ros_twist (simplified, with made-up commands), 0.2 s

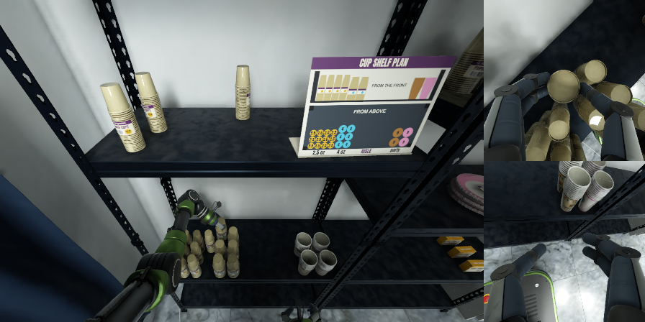R 309 -217 756, 60 -32 -73, -11 -94 32, 55, tips 0 -37 146, 12 35 146, -12 36 146. L 677 112 752, 31 -37 -88, -77 -64 -1, 41, tips 0 29 145, 12 -29 146, -12 -30 146. Base. Head 0 38. Camera 119 0 1597, 79 0 -62, 0 -100 0

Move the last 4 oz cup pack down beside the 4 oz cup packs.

right_twist: {linear: {x: 0.000, y: 0.000, z: 0.000}, angular: {x: 0.00, y: 0.00, z: 0.00}}
right_gripper: {position: 0.056}
right_thumb: {thumb_x: 0.000, thumb_y: 0.000, thumb_z: 0.000}
right_index: {index_x: 0.000, index_y: 0.000, index_z: 0.000}
right_middle: {middle_x: 0.000, middle_y: 0.000, middle_z: 0.000}
left_twist: {linear: {x: -0.054, y: -0.001, z: -0.061}, angular: {x: 0.00, y: -0.02, z: -0.04}}
left_gripper: {position: 0.026}
left_thumb: {thumb_x: 0.000, thumb_y: 0.000, thumb_z: 0.000}
left_index: {index_x: 0.000, index_y: 0.000, index_z: 0.000}
left_middle: {middle_x: 0.000, middle_y: 0.000, middle_z: 0.000}
cmd_vel: {linear: {x: 0.000, y: 0.000}, angular: {z: 0.00}}
head: {pan: 0.00, tilt: 0.00}
